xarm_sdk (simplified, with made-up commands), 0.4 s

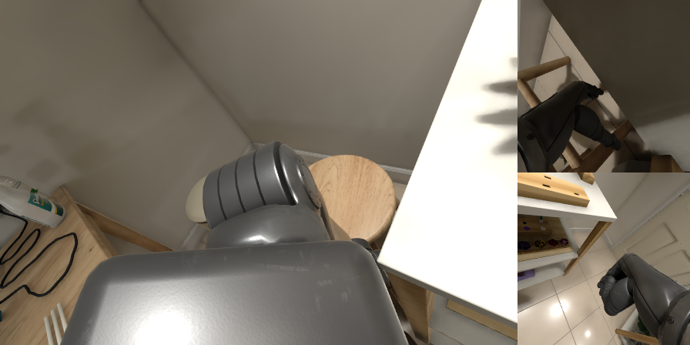R 489 -321 790, 0 0 -100, 100 -7 0, 0, tips 21 44 80, 17 48 125, 6 43 74, -10 40 66, -22 39 60. L 308 285 83, -61 -24 -75, -38 -75 54, 96, tips 15 12 123, 21 -104 125, 4 -107 125, -13 -107 122, -28 -105 102. Base. Head 86 49. Camera 235 77 1034, -32 66 -68, 87 -7 -48
right.set_servo_cartesian([489.3, -320.6, 789.8, -179.9, 0.0, 85.9])
right.set_gripper_position(0)
right.move_thumb(21.5, 44.2, 80.2)
right.move_index(17.5, 48.2, 124.7)
right.move_middle(6.2, 43.2, 74.5)
right.move_ring(-10.1, 40.0, 65.9)
right.move_little(-22.0, 39.0, 59.7)
left.set_servo_cartesian([308.4, 284.6, 82.9, 144.2, 21.5, -41.5])
left.set_gripper_position(850)
left.move_thumb(15.1, 11.9, 123.1)
left.move_index(20.6, -104.0, 124.8)
left.move_middle(3.7, -106.6, 125.2)
left.move_ring(-12.5, -106.9, 121.7)
left.move_little(-28.4, -104.9, 101.9)
base.move(0.0, 0.0, 0.0)
head.move(86.0, 48.8)

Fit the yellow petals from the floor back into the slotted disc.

right.set_servo_cartesian([489.4, -320.5, 789.8, -179.9, 0.0, 85.9])
right.move_thumb(21.4, 44.3, 80.3)
right.move_index(16.6, 48.3, 124.4)
right.move_middle(6.2, 42.9, 74.6)
right.move_ring(-10.1, 40.0, 65.8)
right.move_little(-21.8, 38.5, 59.7)
left.set_servo_cartesian([308.5, 287.4, 82.9, 144.8, 21.7, -43.5])
left.move_thumb(14.9, 12.1, 122.9)
left.move_index(20.7, -105.9, 124.0)
left.move_middle(3.7, -99.6, 125.2)
left.move_ring(-12.5, -104.9, 121.7)
left.move_little(-28.4, -104.9, 102.0)
base.move(0.1, -0.1, 0.0)
head.move(85.8, 48.7)
